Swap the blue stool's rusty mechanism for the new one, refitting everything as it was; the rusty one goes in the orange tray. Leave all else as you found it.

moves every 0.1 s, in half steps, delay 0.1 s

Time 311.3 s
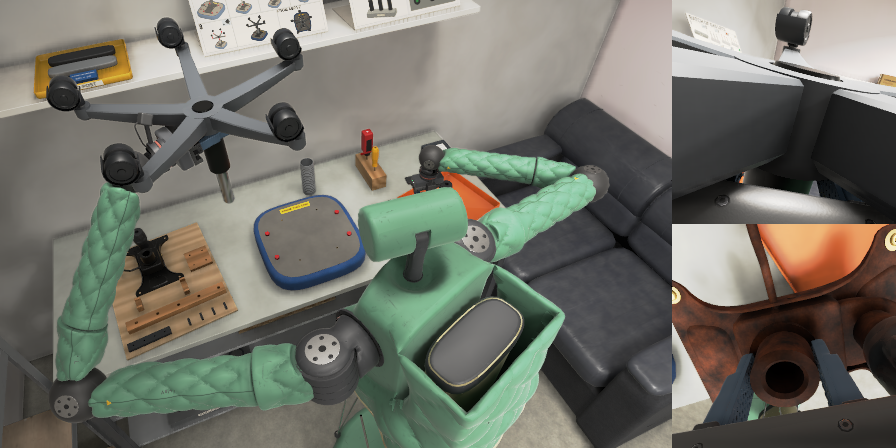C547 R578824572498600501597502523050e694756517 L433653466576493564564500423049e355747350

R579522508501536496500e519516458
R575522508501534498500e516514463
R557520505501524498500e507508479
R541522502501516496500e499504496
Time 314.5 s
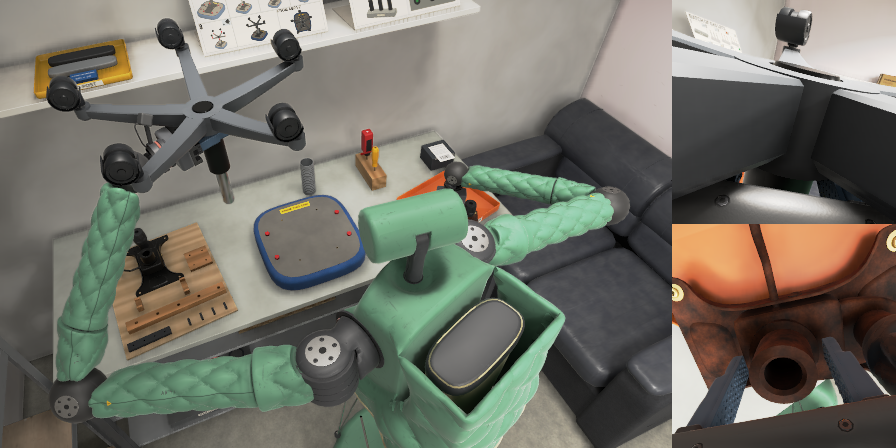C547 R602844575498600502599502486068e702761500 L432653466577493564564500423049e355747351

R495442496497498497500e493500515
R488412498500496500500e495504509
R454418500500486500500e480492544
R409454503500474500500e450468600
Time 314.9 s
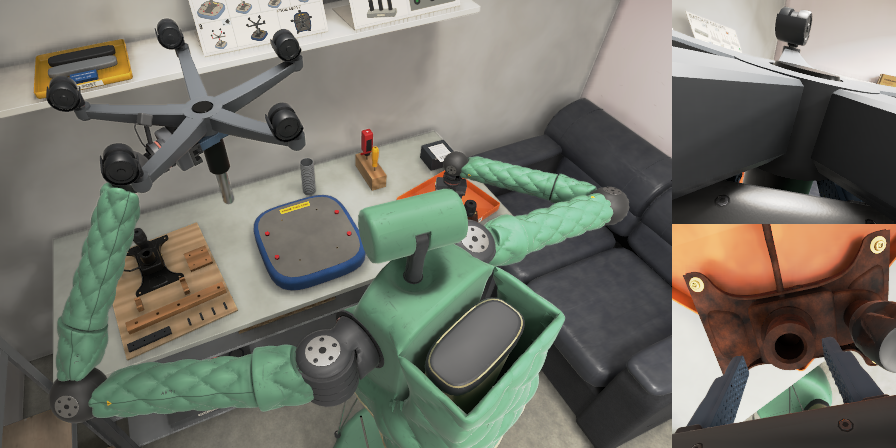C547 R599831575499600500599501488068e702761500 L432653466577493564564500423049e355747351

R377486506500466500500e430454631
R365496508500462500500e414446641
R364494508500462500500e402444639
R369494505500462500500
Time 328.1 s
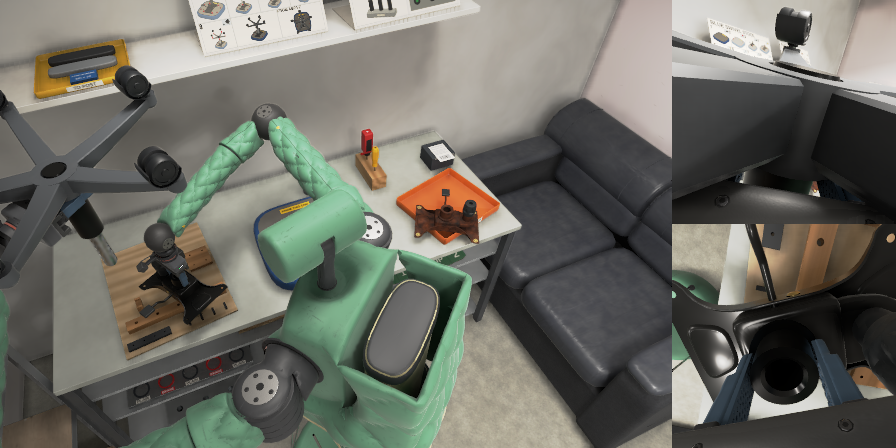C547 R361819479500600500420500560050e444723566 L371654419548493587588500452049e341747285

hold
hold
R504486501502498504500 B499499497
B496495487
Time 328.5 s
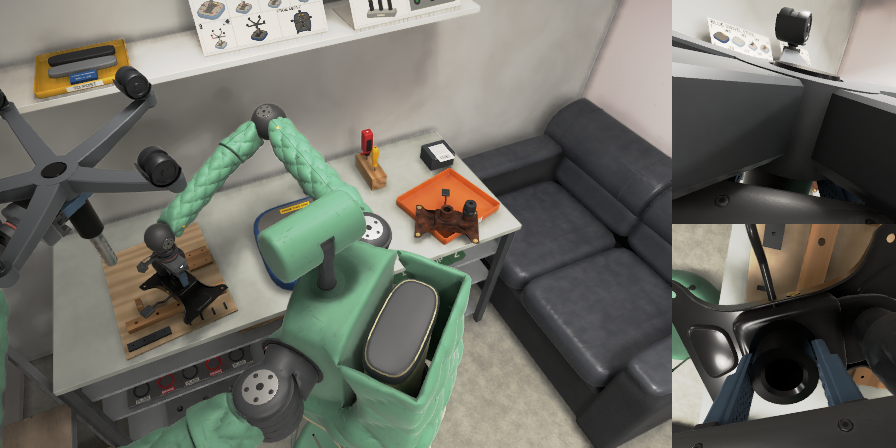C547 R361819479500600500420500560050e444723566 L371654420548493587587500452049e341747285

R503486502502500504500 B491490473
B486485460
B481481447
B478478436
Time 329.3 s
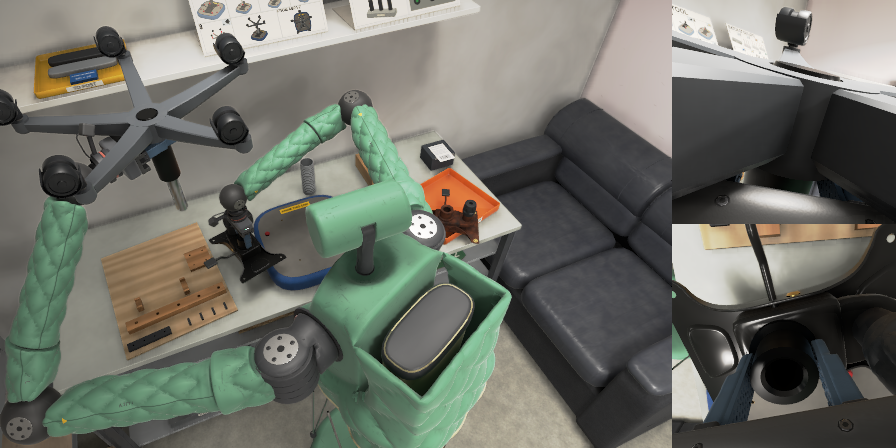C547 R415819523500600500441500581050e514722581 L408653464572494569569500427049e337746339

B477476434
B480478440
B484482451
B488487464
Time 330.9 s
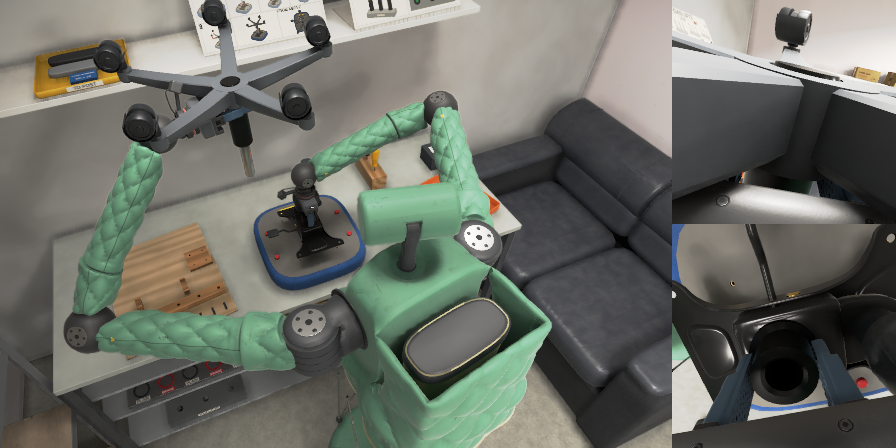C547 R466819545500600500462500593050e582723577 L443654490587493549550500413049e348747390

R502510496
R500526496
R497532496
R497528496504498502500 L506486497
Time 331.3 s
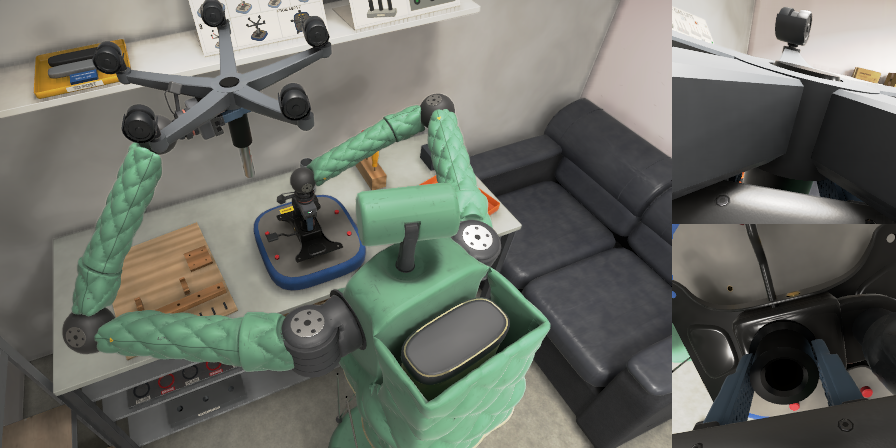C547 R465825545500600500462500593050e580725577 L443654490587493550550500413049e348747390

R498514498
R500500496
hold
hold
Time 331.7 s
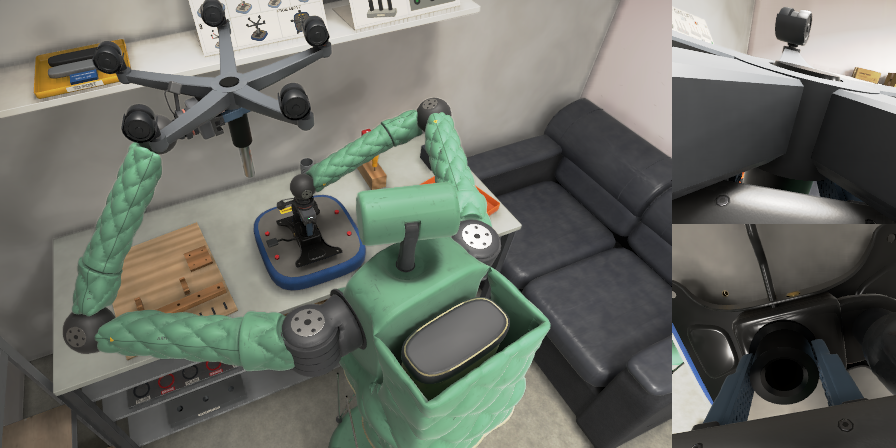C547 R464830544500600500462500592050e578729577 L443654490587493550550500413049e348747390

R504484500
hold
hold
R502486502
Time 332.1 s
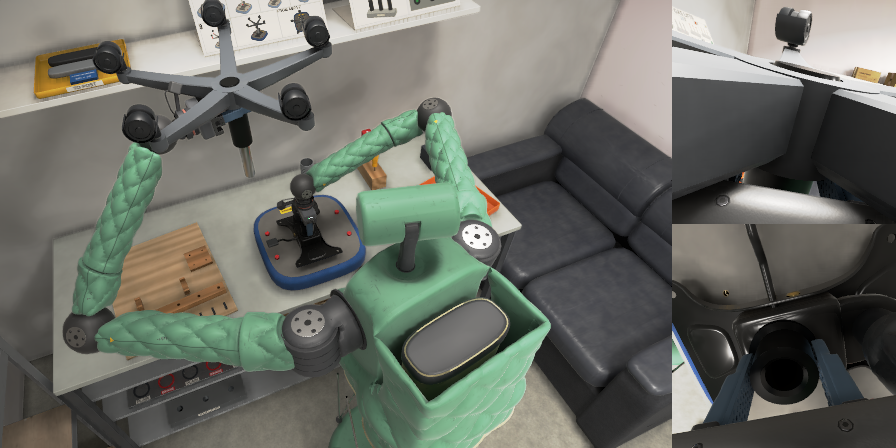C547 R464830544499600500461499592050e578729577 L443654490587493550550500413049e348747390

R504486502
hold
hold
hold
R501490510
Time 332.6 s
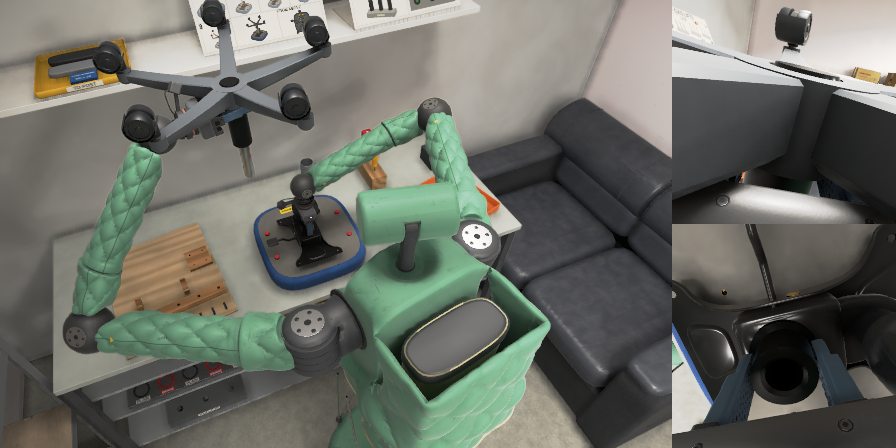C547 R464830545500600500461500592050e579729577 L443654490587493550550500413049e348747390

R501496522e486510498
R500502536e492516501
R499504542e492518501
R499504538504502502500e490516501
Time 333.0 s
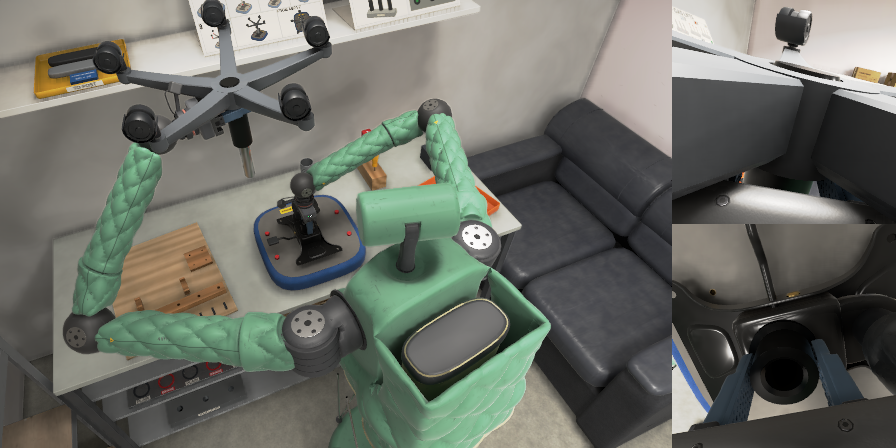C547 R464832549500600500461500592050e579731578 L443654490587493550550500413049e348747390

R503508525e484516498
R502504514e482512498
R503500504e484514500
R502492500e486510500
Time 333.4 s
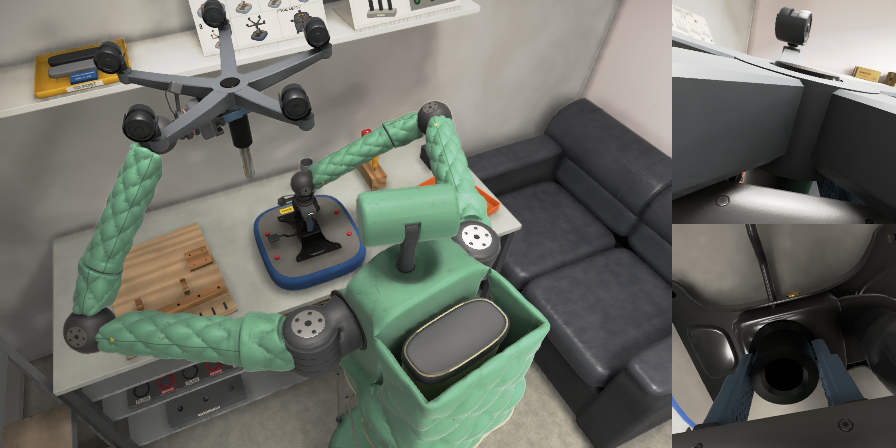C547 R463837555500600500462500593050e579733578 L443655490587494549550500413049e348747390

Re484508500
Re486508500
Re486502500
Re484502500
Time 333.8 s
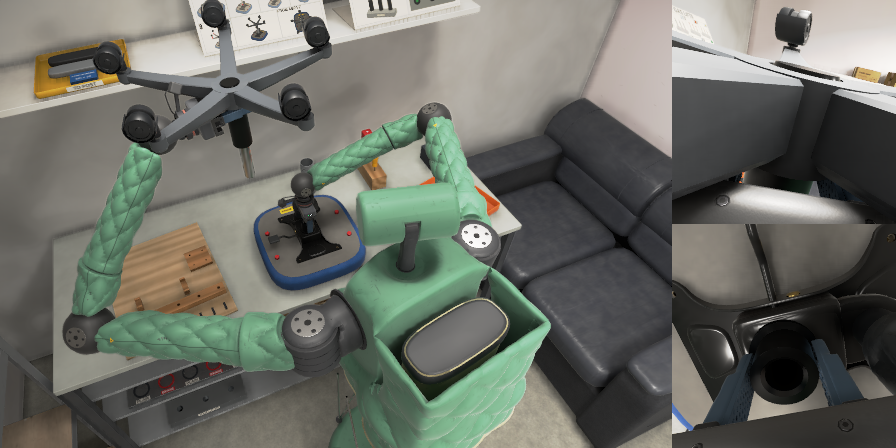C547 R463838555500600500462500593050e579734578 L443654490587493550550500413049e348747390

Re484504500
Re484504500
Re484504500
Re484504500
R502488500e482504498
R502490500e482506498
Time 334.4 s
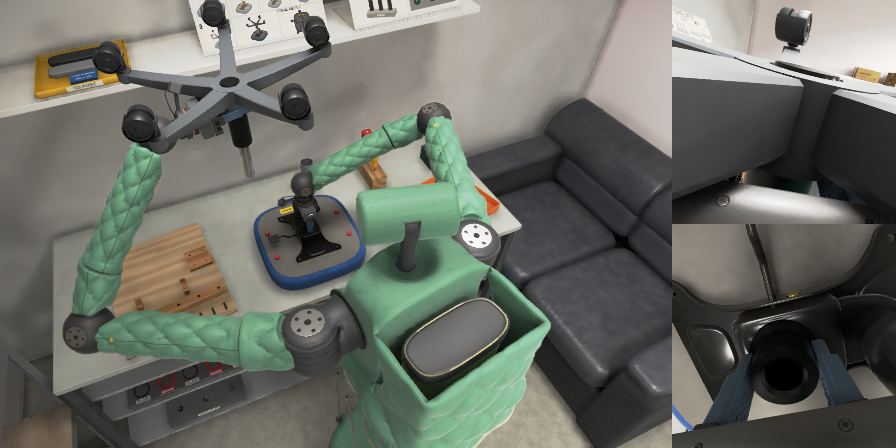C547 R463838555500600500462500593050e579734578 L443654490587493550550500413049e348747390

R502492500e484508500
Re488508501
Re486506500
Re488506499
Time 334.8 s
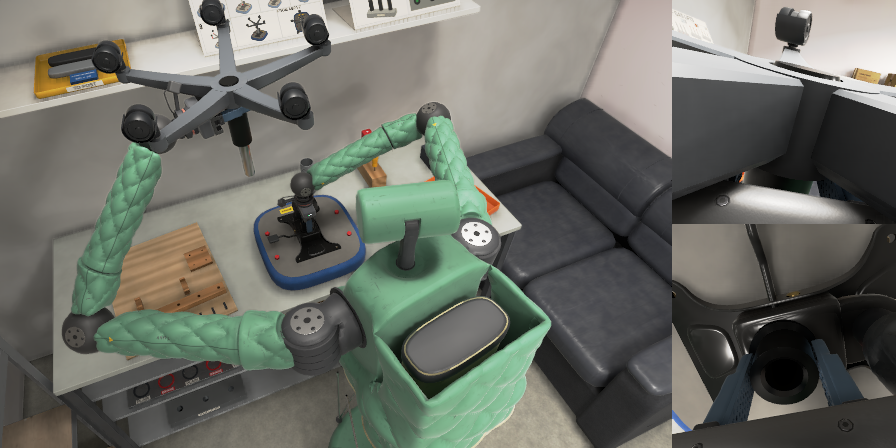C547 R463838556500600501462499593050e579734578 L443654490587493550550500413049e348746389

hold
hold
R502488500
R502500500500500500518
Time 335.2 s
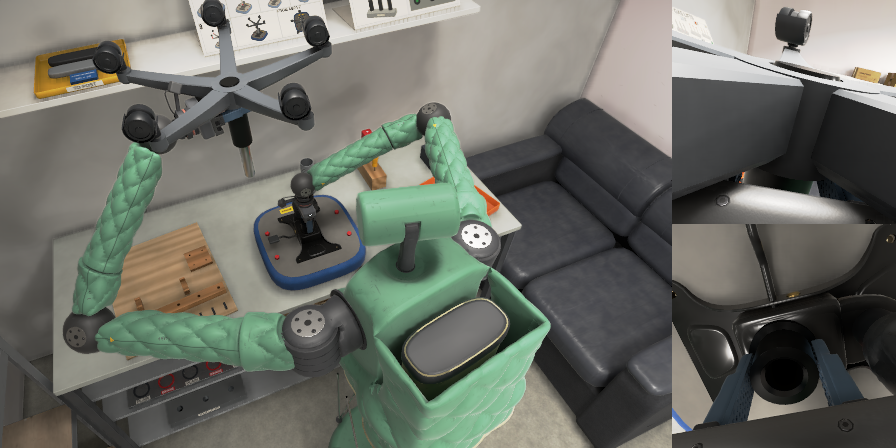C547 R463839555500600500462500593050e579734578 L443654490587493550550500413049e348747390

hold
R504500499
hold
hold
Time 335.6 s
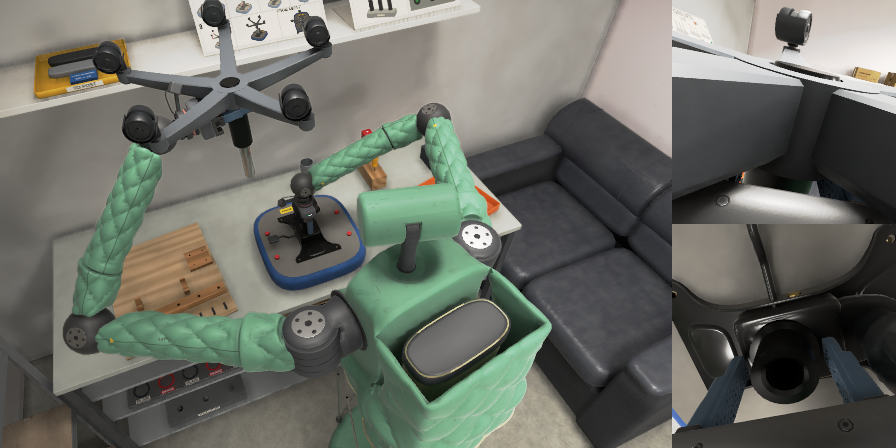C547 R463839555500600500462500593068e578734578 L444654489587493550550500413049e348747390

hold
R504494499
R504478499
R504456499e498484500
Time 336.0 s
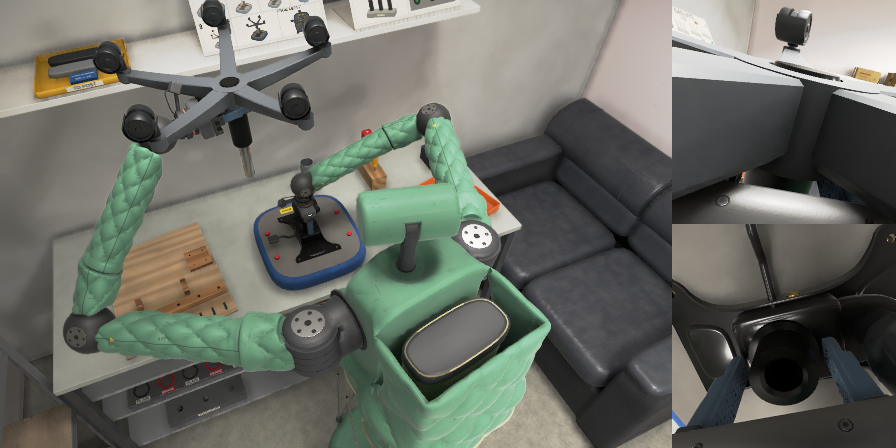C547 R463839556500600500462500593068e578735578 L443654490587493550550500413049e348747390

R508426499e506468499
R518412498500502500494e515458496
R560444501500512500500
R602488503500520500488
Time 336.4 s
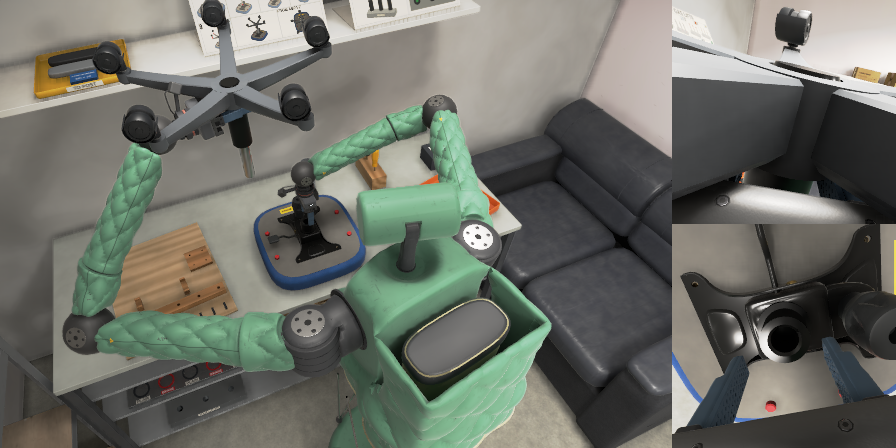C547 R465824555500600501463499593068e582727577 L443654490587493549550500413049e348747390

R630516504500524500500
R631526502498524500495e610520491
R627528502498524500500e602518486
R627528502500524500494e609522479
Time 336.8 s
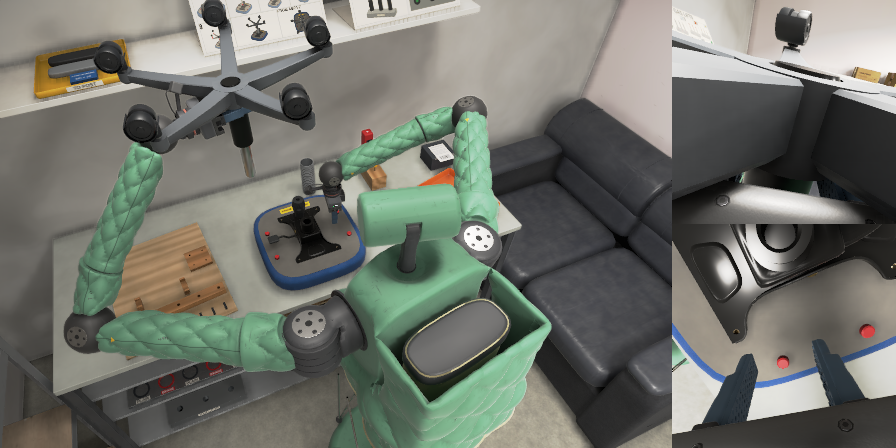C547 R492828556499600500480500598051e606727576 L444654490587493550550500413049e348747390

R625526501500524500500e608524473
R625528501500524498495e613530468
R625524503500524498500e612524461
R631528502500526500494e613524452
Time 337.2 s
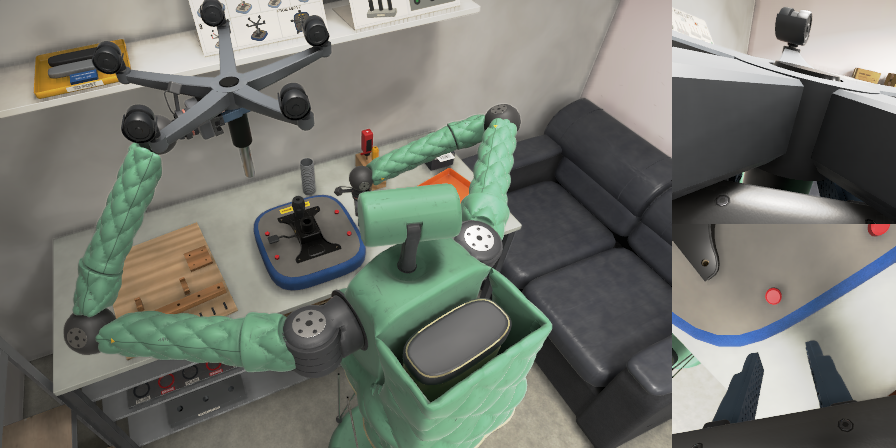C547 R518834557500600500498500600040e633732569 L443654490587493550550500413049e348747390

R629526502500524500500
R629528502498524500494
R627528504498524498500
R623526501500524498496
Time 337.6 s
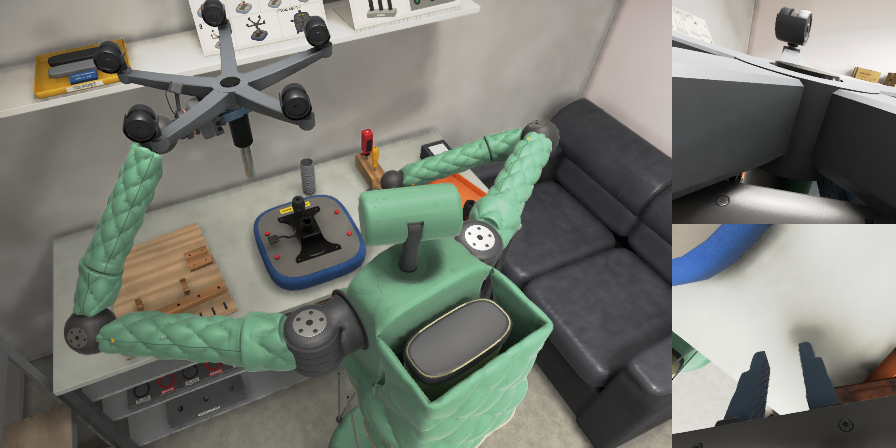C547 R542840558499600500515500599028e661738555 L444654490587493550550500413049e348747390

R613524502500522500500
R601520500500520500500
R577516499500514498500
R550508500500508498500
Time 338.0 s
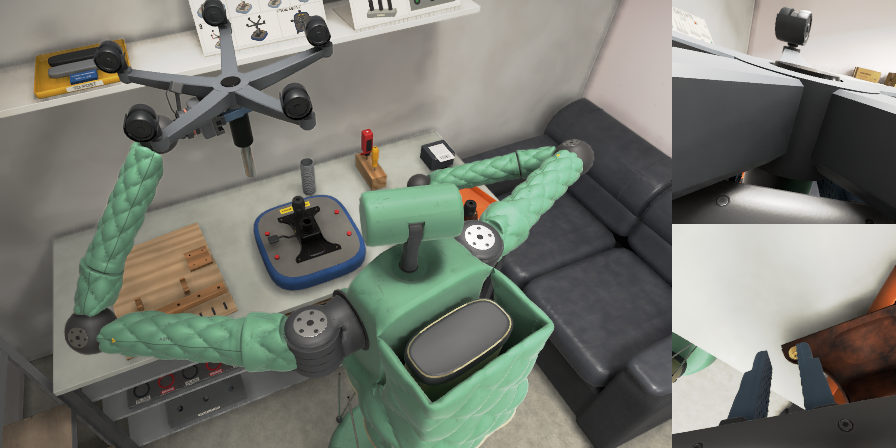C547 R569846558499600499532501595024e683744537 L444654490587493550550500413049e348747390

R524502499
R506498499500502500500
hold
hold
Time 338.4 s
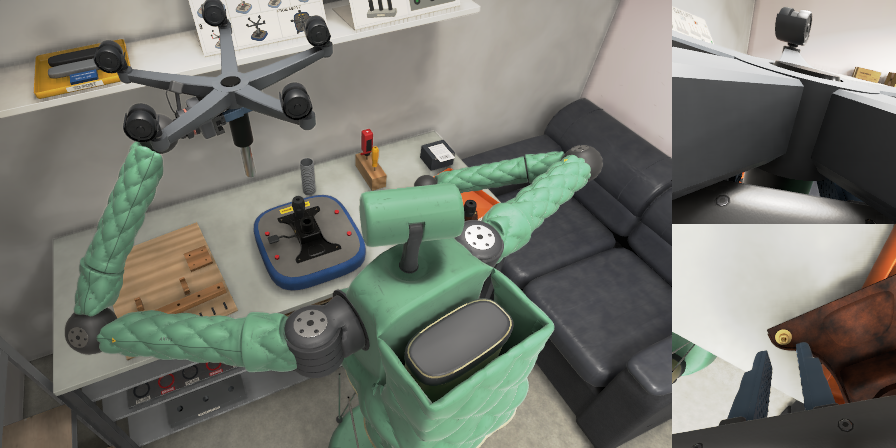C547 R573847559500600499535501594024e688745531 L444654490587493550550500413049e348747390

hold
R502496496
R501496494
R501498492
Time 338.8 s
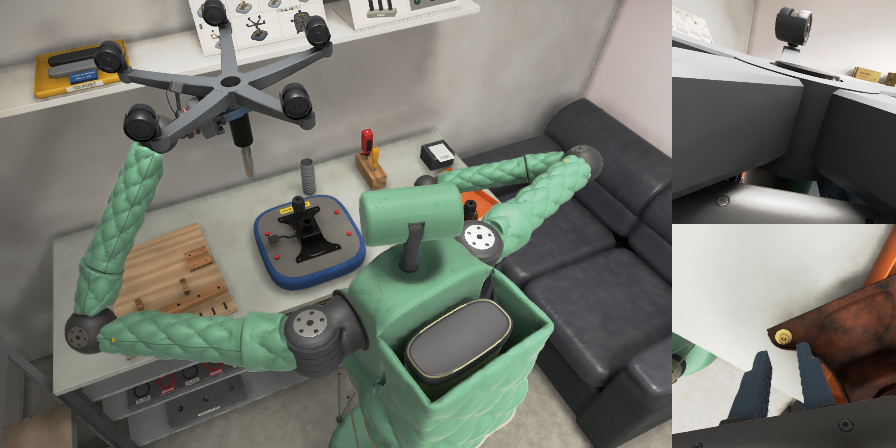C547 R574847559500600499535501594024e688745531 L444654490587493550550500413049e348747390

hold
hold
R500496498
hold
R500500498
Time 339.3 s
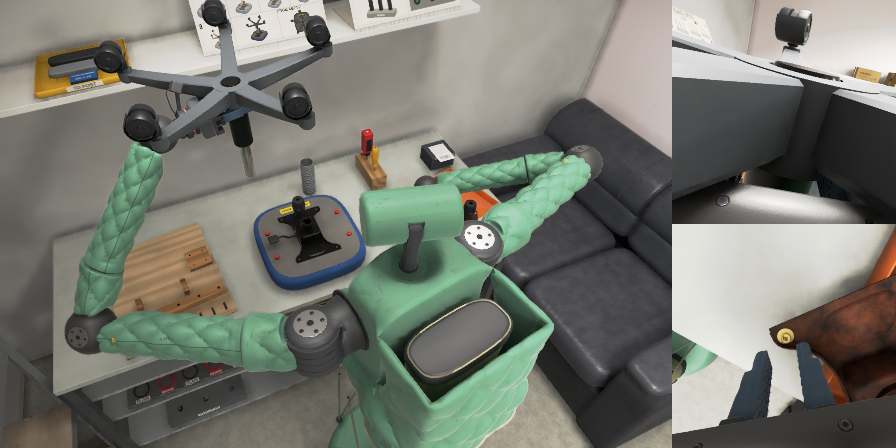C547 R573847558500600499535501594024e688745531 L444654490587493550550500413049e348747390

R498512500
R496526503
R498534502
R500534500e479510522
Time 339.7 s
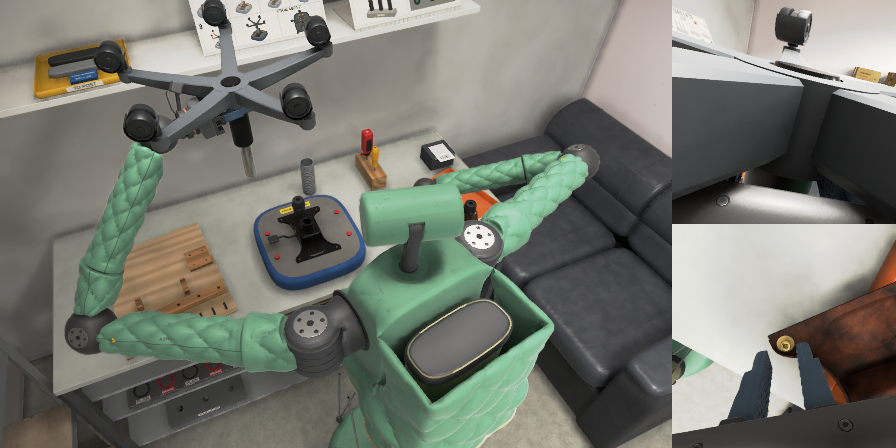C547 R573852559500600499535501594024e687746533 L444654490587493550550500413049e348747390

R500524498502500500500e484514516
R500514498
hold
hold
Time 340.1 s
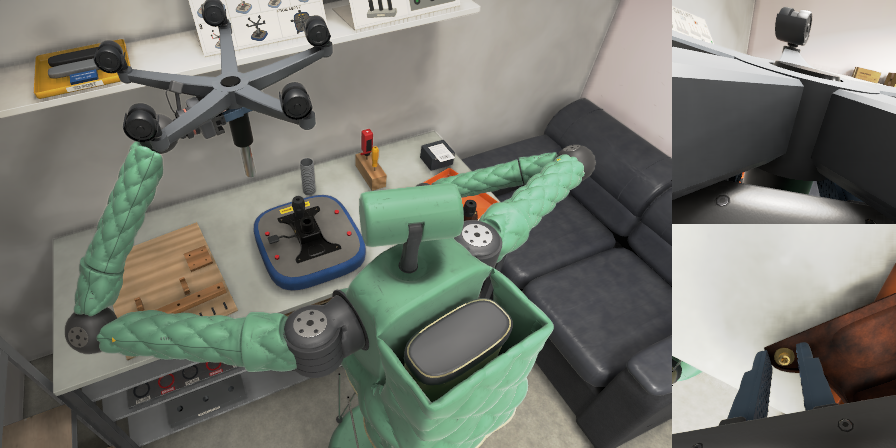C547 R573857559500600500535500594024e685748535 L444654490587493550550500413049e348747390

R500496498500500500490
hold
R500498498
hold
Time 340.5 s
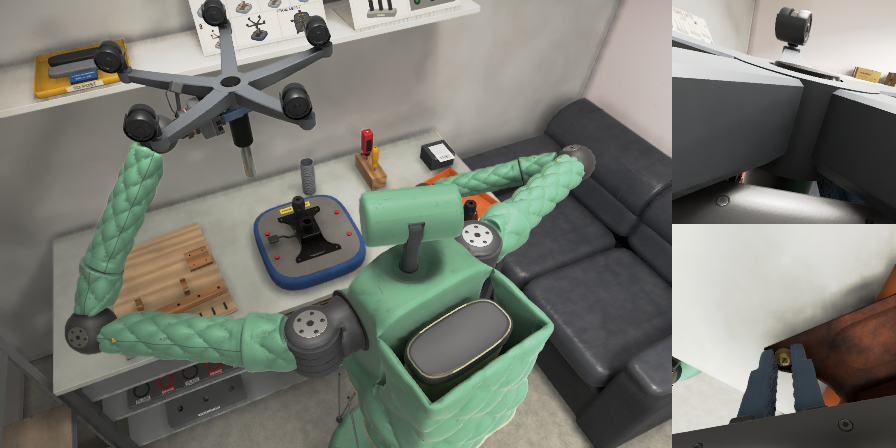C547 R573857559500600500535500594014e685748535 L444654490587493550550500413049e348747390

hold
hold
R502498498500500500509
hold
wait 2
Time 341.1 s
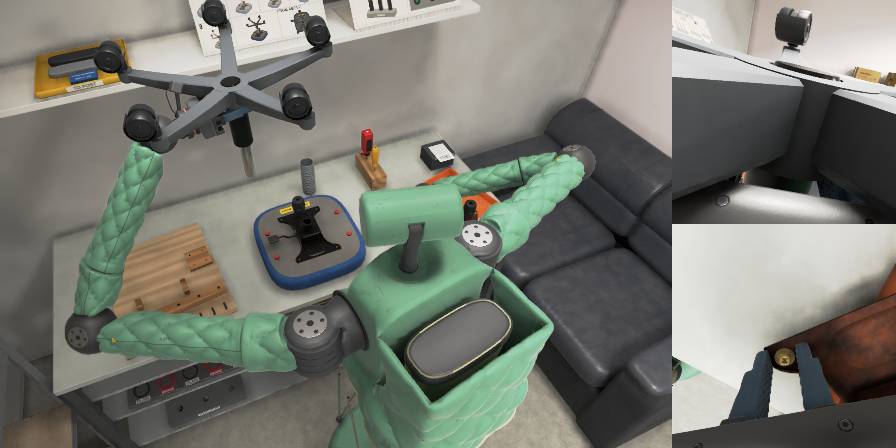C547 R573857559500600500535500594023e685748535 L444654490587493550550500413049e348747390

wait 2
R500492496
R500484496
R500474498
R500462498
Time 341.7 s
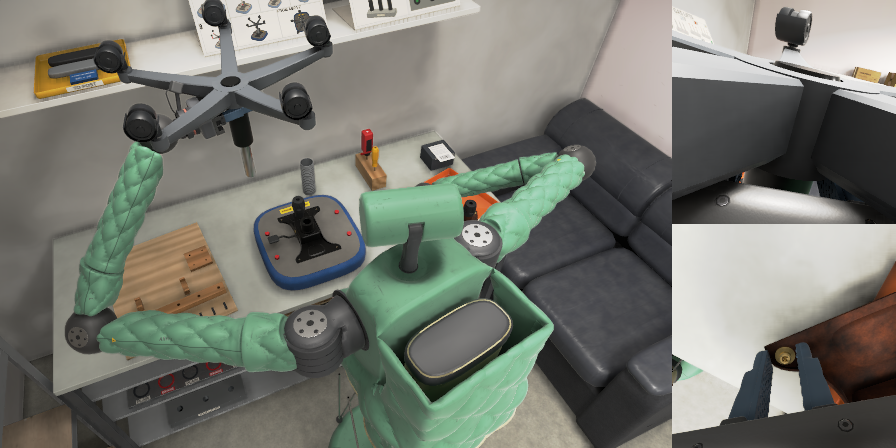C547 R573856559500600500535500594023e685748534 L444654490587493550550500413049e348747390

R500458498
R500464498
R500476498
hold
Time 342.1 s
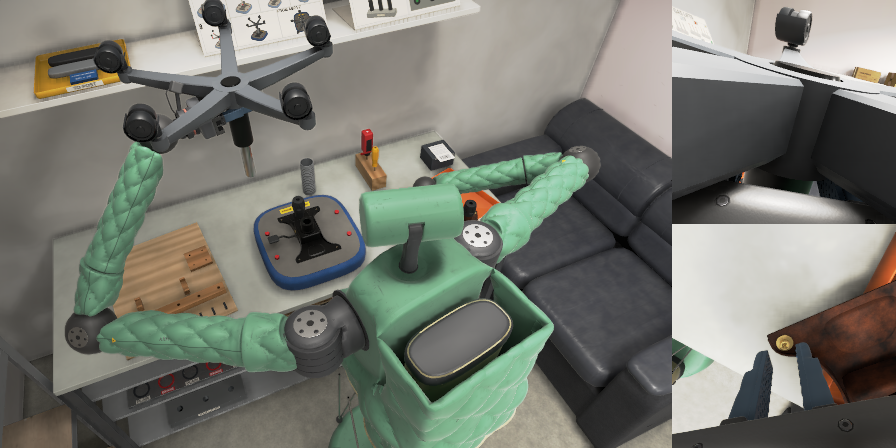C547 R573848559500600500535500594023e688747532 L444654490587493550550500413049e348747390

R500494498
hold
hold
hold
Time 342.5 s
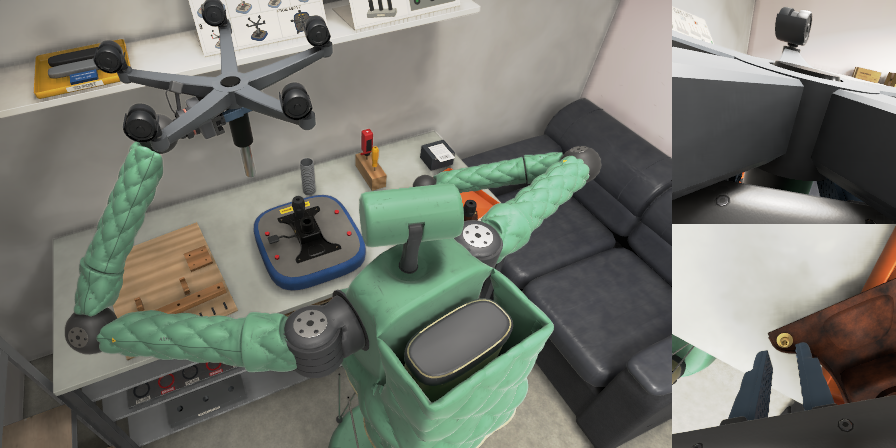C547 R573847559500600500535500594023e688747532 L444654490587493550550500413049e348747390

R502512496
R504528497
R502536498
R502534500
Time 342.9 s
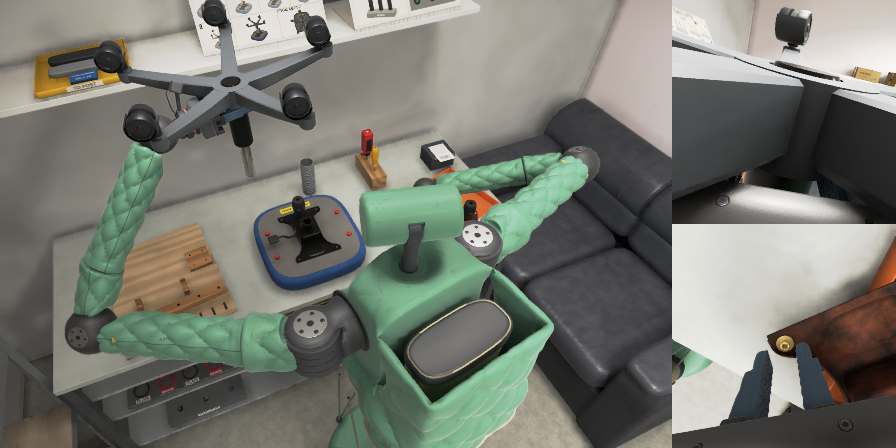C547 R573851559500600500535500594023e687747532 L444654490587493550550500413049e348747390

R502526498
R500518496
hold
hold
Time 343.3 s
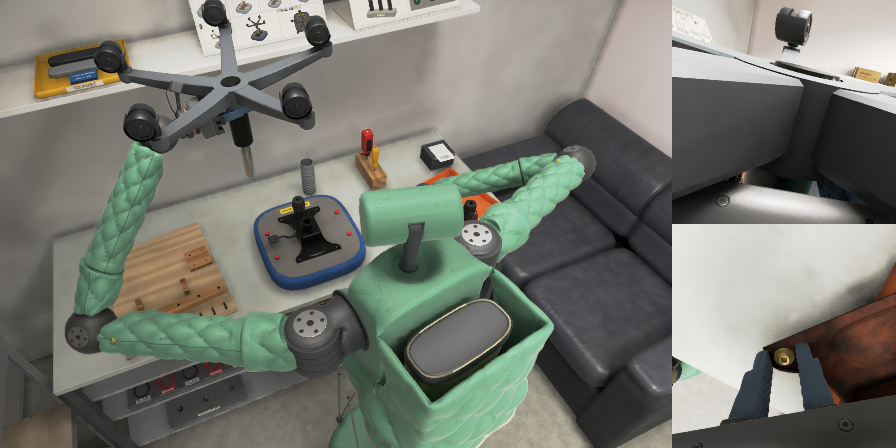C547 R573857559500600500535500594023e685748534 L444654490587493550550500413049e348747390

hold
R502498498500500500491
hold
hold
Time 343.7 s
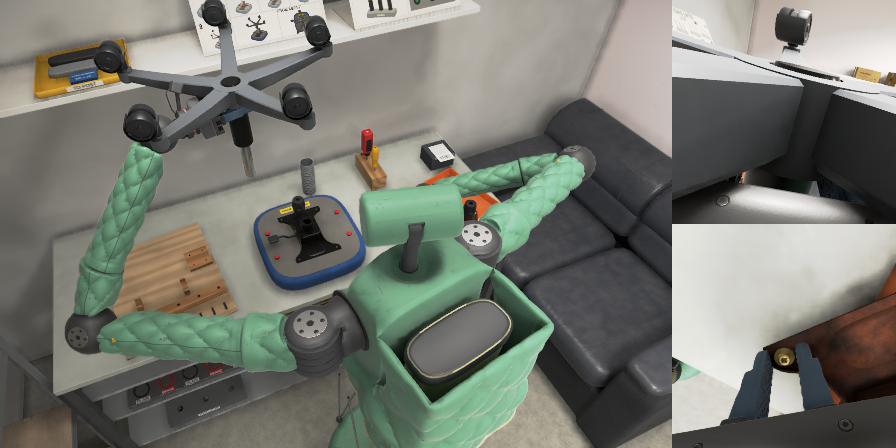C547 R573857559500600500535500594023e685748534 L444654490587493550550500413049e348747390

hold
hold
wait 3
R500498500
hold
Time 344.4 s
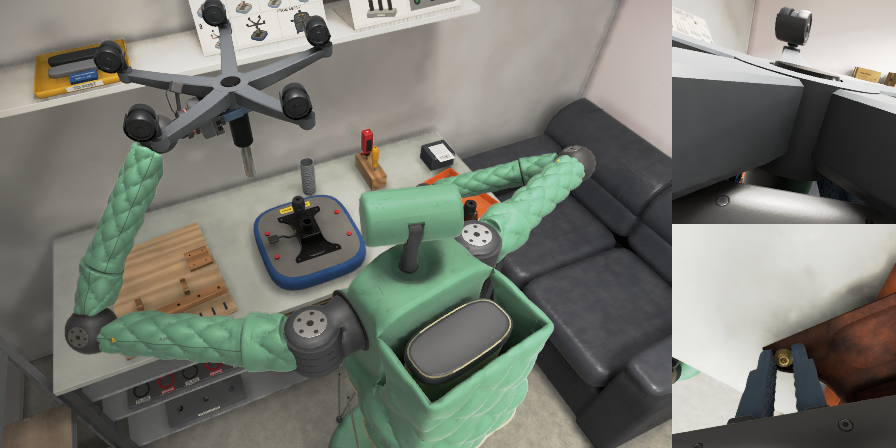C547 R573857559500600500535500594016e685748534 L444654490587493550550500413049e348747390

hold
hold
R500478498
R498454498
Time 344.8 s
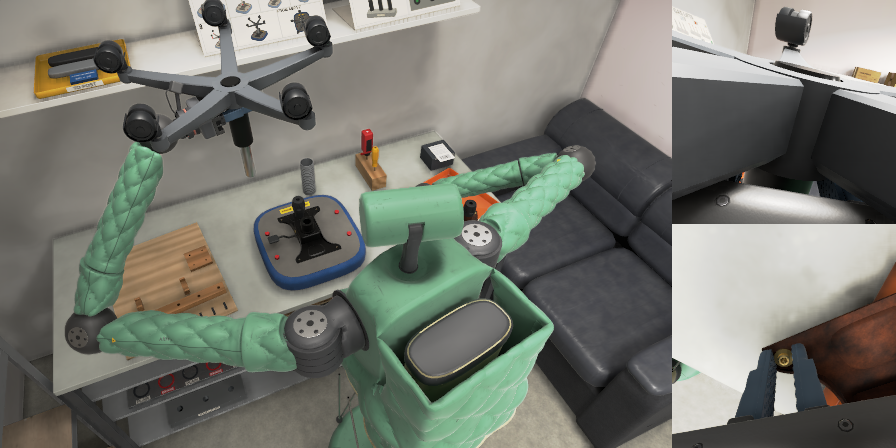C547 R573857559500600500535500594016e685748534 L444654490587493550550500413049e348747390

R486424498500502500500
R470400500500504500500
R445394505500506500500e465478540
R420396508500508500500e442472563
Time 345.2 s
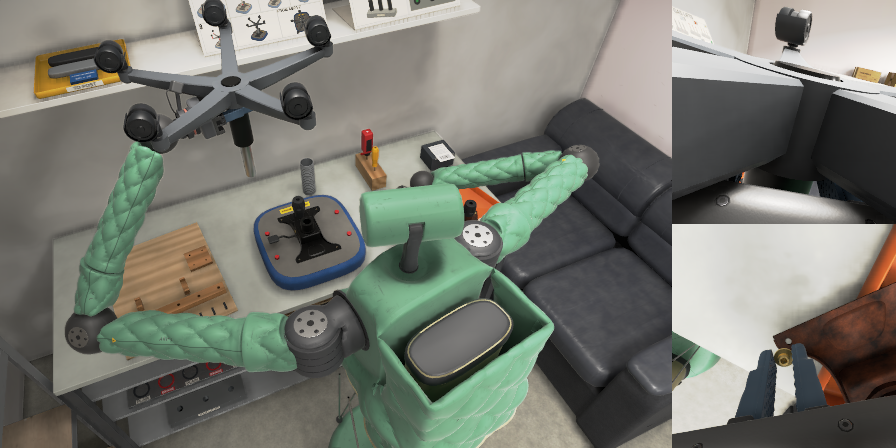C547 R568840560500600500537500593016e687747533 L444654490587493550550500413049e348747390

R406400510500510500500e422468575
R402406510500512500500e412468578
R394412511500512500500e399462582
R388424510500512500500e389460583
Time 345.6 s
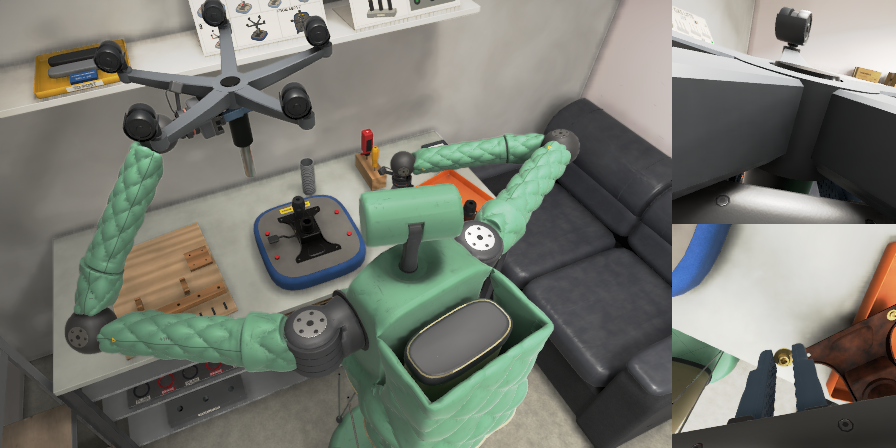C547 R548820563500600500544500590016e674740545 L444654490587493550550500413049e348747390

R384442510500512500500e375464581
R376456511500512500500e367468578
R371472514502512500500e362474572
R369484516502512500500e355484565
